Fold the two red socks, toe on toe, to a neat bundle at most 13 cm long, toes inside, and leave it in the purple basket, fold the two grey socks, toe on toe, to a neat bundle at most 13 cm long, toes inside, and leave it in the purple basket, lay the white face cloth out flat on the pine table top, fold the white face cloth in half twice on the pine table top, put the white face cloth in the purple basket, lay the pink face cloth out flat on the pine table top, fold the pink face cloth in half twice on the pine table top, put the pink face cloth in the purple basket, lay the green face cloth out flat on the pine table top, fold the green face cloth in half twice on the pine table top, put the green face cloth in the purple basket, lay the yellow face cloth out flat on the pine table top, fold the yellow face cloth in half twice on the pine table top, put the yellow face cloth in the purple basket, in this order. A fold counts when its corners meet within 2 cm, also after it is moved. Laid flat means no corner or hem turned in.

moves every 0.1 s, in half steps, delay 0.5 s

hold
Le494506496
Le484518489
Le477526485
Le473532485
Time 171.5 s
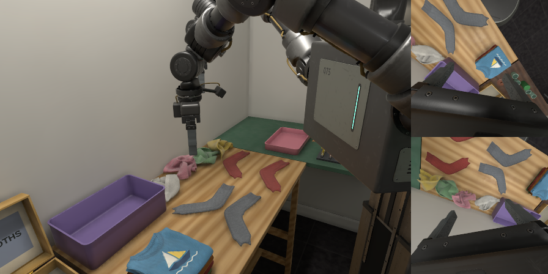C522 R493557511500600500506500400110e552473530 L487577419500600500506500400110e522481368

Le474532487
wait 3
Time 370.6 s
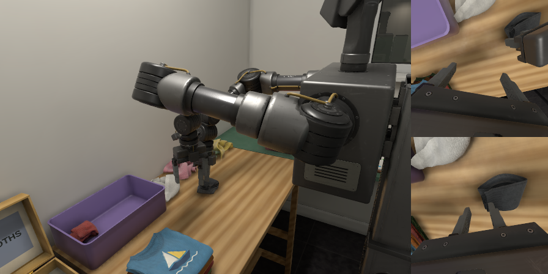C522 R491652492492598484546517587040e545556530 L481629463500600500590500544100e468532410

R552462544510508492505 L498508510500520500500
R554462546510508492500 L500508510500520500500
R554464546510508494500 L500508512500520500500
R554468548508508496500 L503508518500522500500
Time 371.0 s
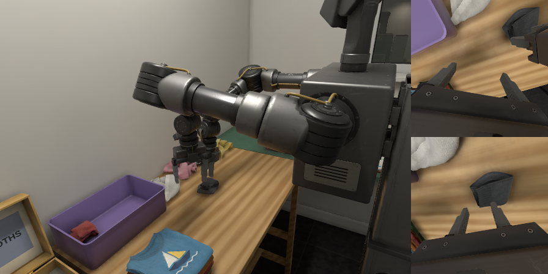C522 R496648496494599490549511586055e546553532 L481630464500600500593500536100e468533410

R554472550504510498500 L509510526500526500500
R558474554500510498500e554474550 L513512536500528500500
R560474556498510498500e560472550 L516514543500528500500
R564474560500510498500 L518514547500528502500
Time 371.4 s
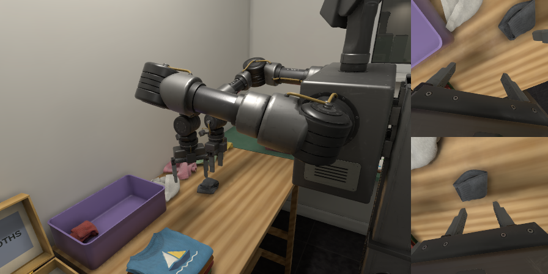C522 R506641505498600498554503584060e551546538 L480631466500600500597500523103e469533412

R564476560500512500500 L520514547500530502500
R564474560500512500500 L520512551500530500500
R564476560500510500500 L520514551500528500500
R560476558500510498500 L520514551500528500500
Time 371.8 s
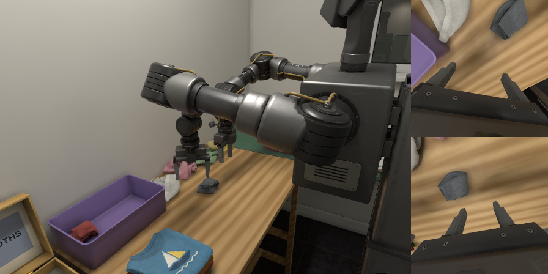C522 R517635515499600500560500580060e560541547 L482633472500600500600500505103e472534417

R558478556500512498500 L520514547500528500500
R552480550500512500500 L520512543502530500500
R546482544500510500500 L517512539502530500500
R541486537500510500500e551488516 L515510535500530500500
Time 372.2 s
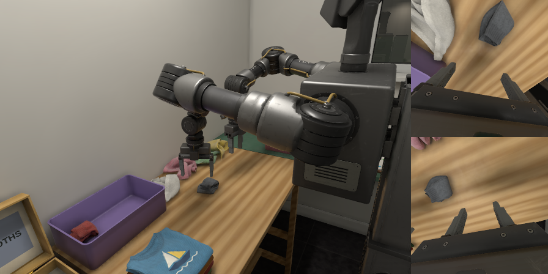C522 R530630527499600500566501575060e574537557 L486636481500600500599500485103e478536427

R531488531500510498500 L511508526500526500500
R519492519 L505504516500516500500
hold
hold
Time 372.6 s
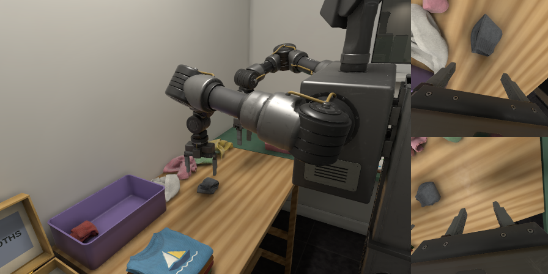C522 R541626538499600500571501570060e589534564 L490639490500600500594500466103e485539435

hold
hold
L507520518504500498500
L513544536508500496500e506556512
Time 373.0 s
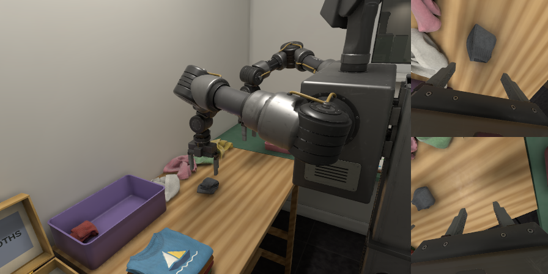C522 R547624543500600500575500566060e597533567 L492640495500600500588500452103e490540440

L516564547510500496500e515576519
L512566544508500496500e523574523
L509558530e523562517
L506548512e514554507
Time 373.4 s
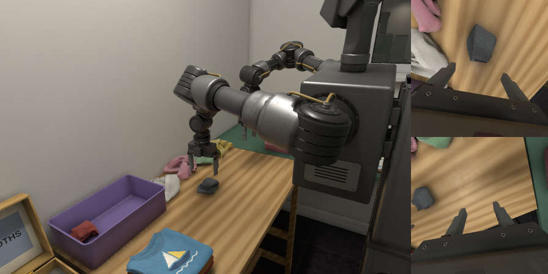C522 R546624543500600500575500566060e597533567 L492640495500600500588500452103e490540441

L502540502502500500500e506542498
L500538498e506532500
L498538498
L500536500
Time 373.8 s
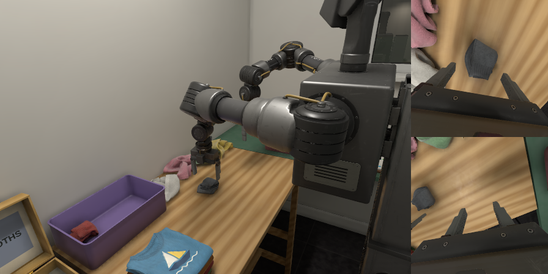C522 R546624543500600500575500566060e597533567 L494652504503600505588500452103e493552444

L500526502
L502522500
L500512500
hold
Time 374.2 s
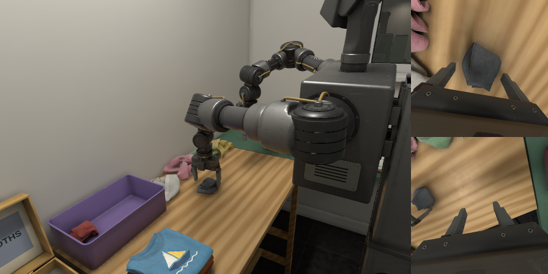C522 R546624543500600500575500566060e597532567 L495661504503600506588500452103e495561445

hold
hold
L500500498500500500497
hold
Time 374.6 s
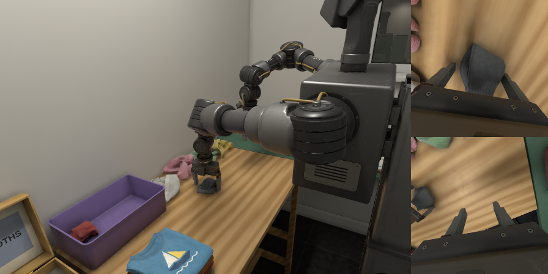C522 R546624543500600500575500566060e597533567 L495666505503600506588500452103e497566446

hold
L500500500500500500497
hold
L500500500500500500497
hold
L500498500500500500497
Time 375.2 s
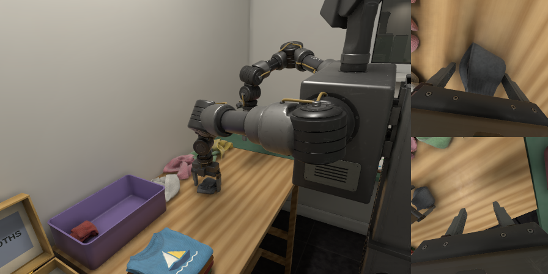C522 R546624543500600500575500566060e597533567 L495666504503600506588500452100e497566446

hold
L500500500500500500497
hold
L500500500500500500497
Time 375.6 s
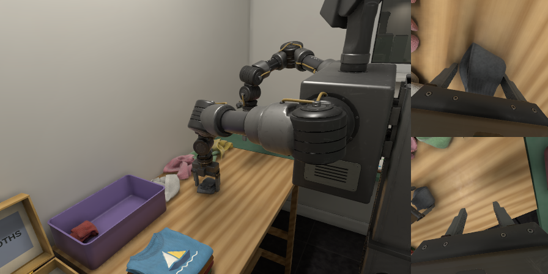C522 R546624543500600500575500566060e597533567 L495666504503600506588500452094e497566446

hold
L500500498500500500497
hold
L500500500500500500497
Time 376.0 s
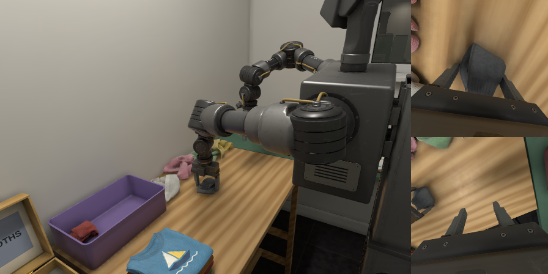C522 R546624543500600500575500566060e597533567 L495666504503600506588500452088e498566446

hold
L500500500500500500497
hold
L500500498500500500497
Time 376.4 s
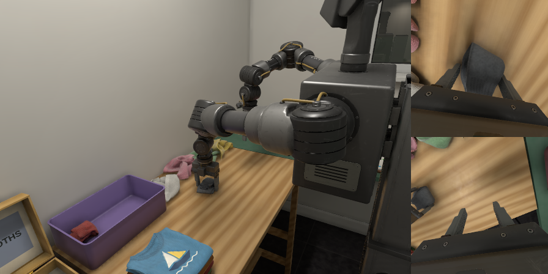C522 R546624543500600500575500566060e597533567 L495666504503600506588500452082e498566446

hold
L500498500500500500497
hold
L500500500500500500497
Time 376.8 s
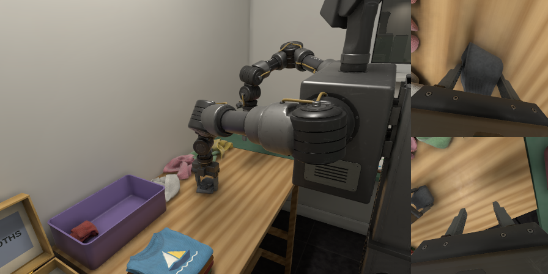C522 R546624543500600500575500566060e597533567 L495666504503600506588500452076e498566446

hold
L500500500500500500497
hold
L500500500500500500497
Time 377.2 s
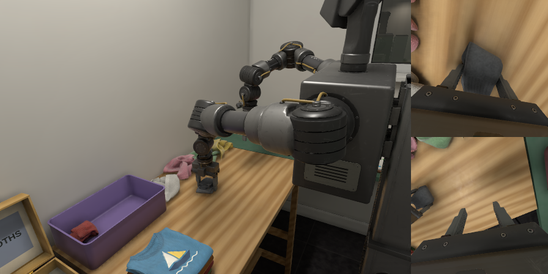C522 R546624543500600500575500566060e597533567 L495666504503600506588500452071e497566446

hold
L500500500500500500497
hold
L500500498500500500497
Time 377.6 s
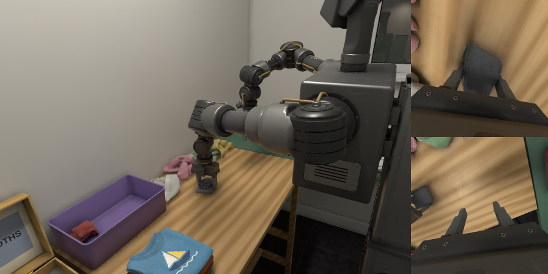C522 R546624543500600500575500566060e597533567 L495666504503600506588500452065e498566446

hold
L500500500500500500497
hold
L500500500500500500497
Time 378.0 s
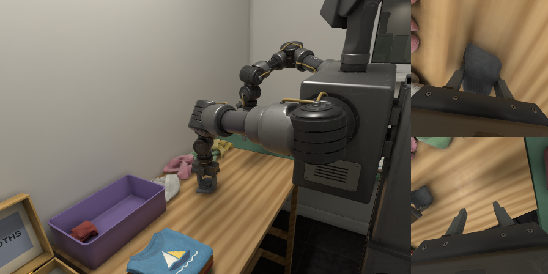C522 R546624543500600500575500566060e597533567 L495666505503600506588500452059e498566446

hold
L500500498500500500497
hold
L500498500500500500497
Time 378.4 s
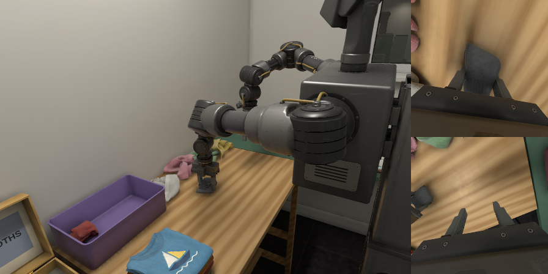C522 R546624543500600500575500566060e597533567 L495666504503600506588500452053e498566446

hold
L500500500500500500497
hold
L500500500500500500497
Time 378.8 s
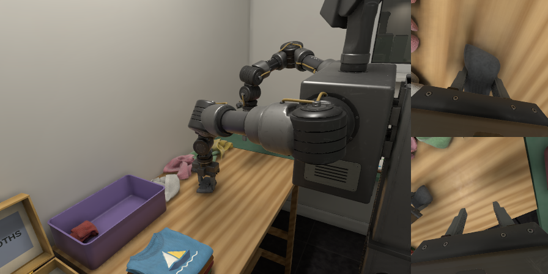C522 R546624543500600500575500566060e597533567 L495666504503600506588500452047e498566446

hold
L500500500500500500497
hold
L500500498500500500497
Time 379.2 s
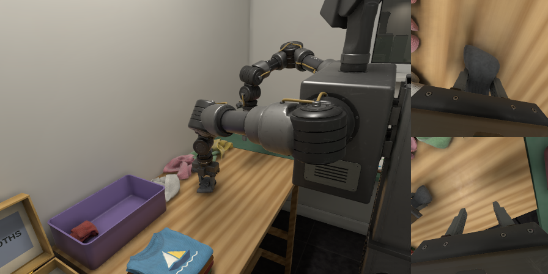C522 R546624543500600500575500566060e597533567 L495666504503600506588500452041e498566446

hold
L500500500500500500497
hold
L502500500500500500497
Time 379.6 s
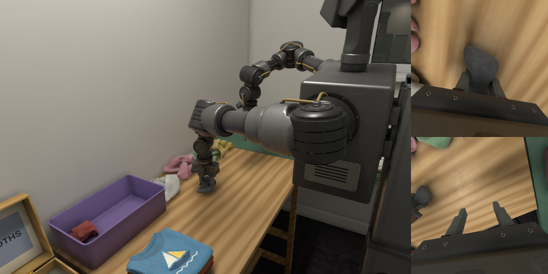C522 R546624543500600500575500566060e597533567 L495666504503600506588500452036e498566446

hold
L500500500502500500497
hold
L500500498500500500497
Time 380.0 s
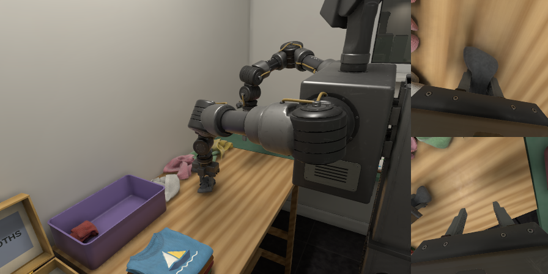C522 R546624543500600500575500566060e597533567 L495666504503600506588500452030e498566446

hold
L500500500500500500497
hold
hold
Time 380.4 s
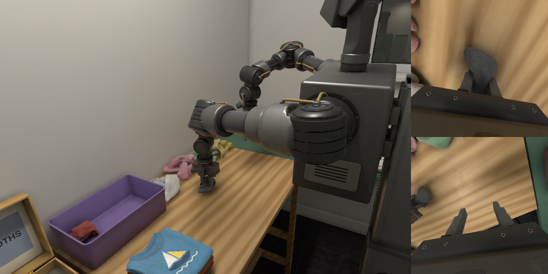C522 R546624543500600500575500566060e597533567 L495666504503600506588500452025e498566446

hold
hold
L500488498498500502500
L500476496496500502500
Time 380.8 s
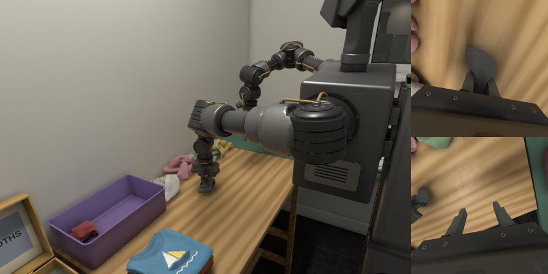C522 R546624543500600500575500566060e597533567 L495666504503600506588500452021e497566446

L500464496496500502500
L498458496496500502500
L498452494494500502500
L498450494494500502500
L500450494496500504500
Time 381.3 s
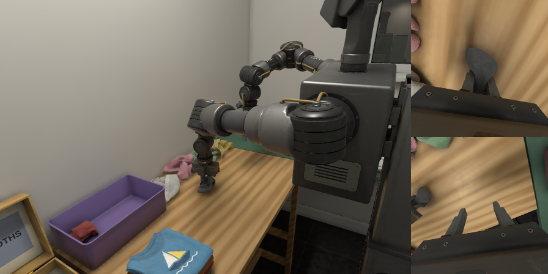C522 R546624543500600500575500566060e597533567 L495665504503600506588500452020e497566446

L498450490496500502500
L489452478498504502500
L479452461498506500500
L470452447500508500500
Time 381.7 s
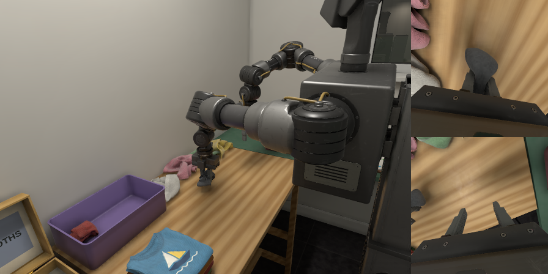C522 R546624543500600500575500566060e597533567 L494657503502600502588500452020e497560446

L464450437500510500497e440458442
L459448428500510500496
L455448422498510500509
L453448418498510498497
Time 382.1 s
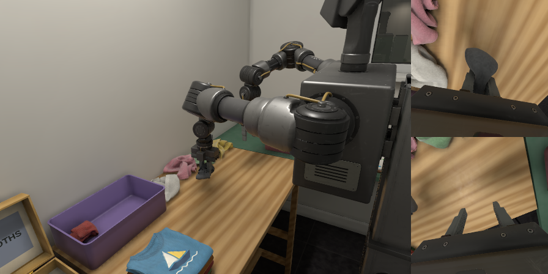C522 R547624543500600500575500566060e597533567 L493647500500600500587500451020e494552445

L453450416498510498500
L453452416500508500500
L453456418500508500500
L457458426500510500500
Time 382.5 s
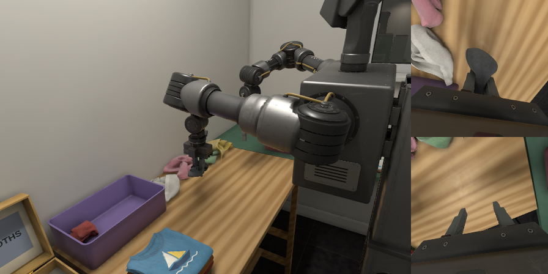C522 R546624543500600500575500566060e597533567 L486637488499600501584501445018e482543434

L460462433498510500500
L468468445498510500500
L476474455498508498500
L485486473
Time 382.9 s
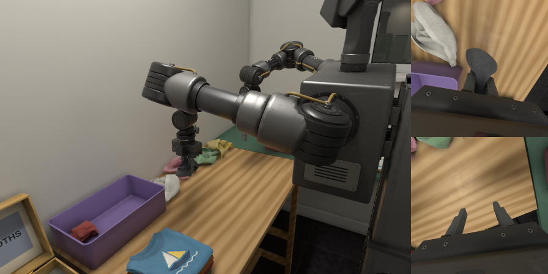C522 R546624543500600500575500566060e597533567 L477627472499600501580501440017e472534418

L494494490500502500500
hold
hold
L500500500
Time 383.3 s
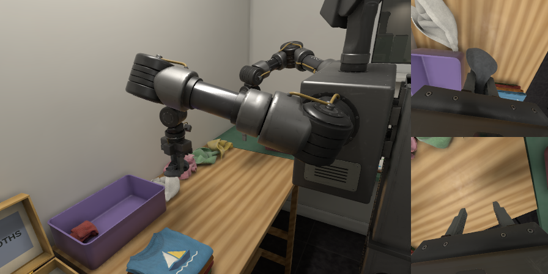C522 R546624543500600500575500566060e597533567 L469620459500600500576500435017e467527404

hold
hold
hold
hold
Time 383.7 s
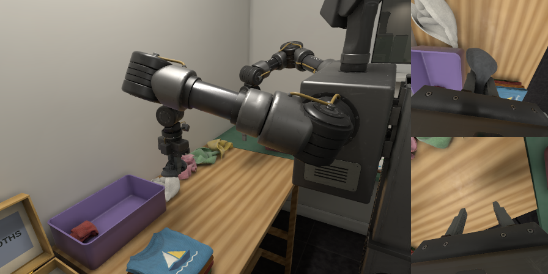C522 R546624543500600500575500566060e597533567 L468619457500600500575500434017e466526400

B501500501
B503500503
B504500506
B505500508
B507500509
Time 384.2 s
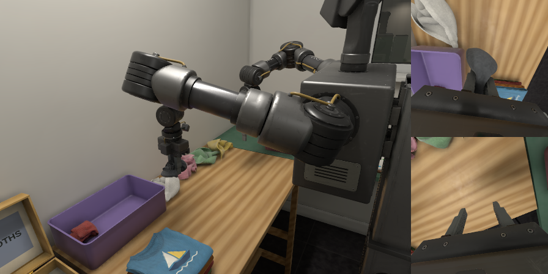C522 R546624543500600500575500566060e597533567 L468619457500600500575500434017e466526400

B508500510
B509500511
B510500512
B510500513
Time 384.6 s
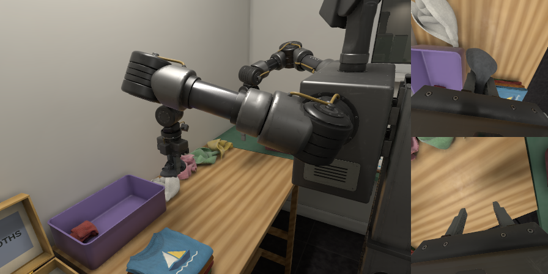C522 R545624543500600500574500567060e595533567 L467619456500600500575500434017e465526400

B510500514
B510500514
B510500513
B510500512
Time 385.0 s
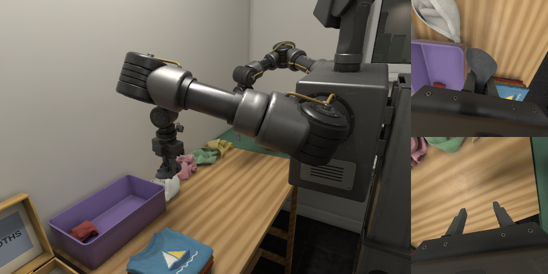C522 R538624543500600500572500569060e588533569 L463619454500600500577500437017e463526397

B510500511
B508500511
B507500510
B506500508
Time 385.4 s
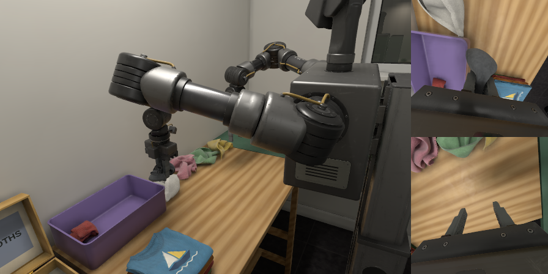C522 R529624543500600500569500572060e578533570 L458619451500600500580500440017e460526394

B505500506
B503500504
hold
B501500501
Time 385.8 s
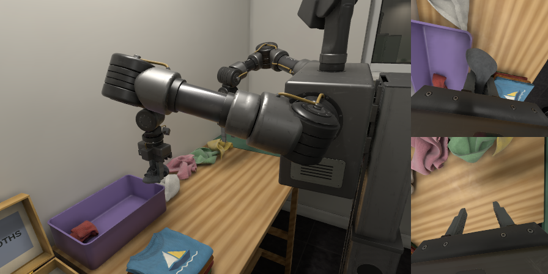C522 R521624542500600500567500574060e569533572 L453619448500600500582500443017e457526391

B503500503
B505500506
B507500509
B508500511
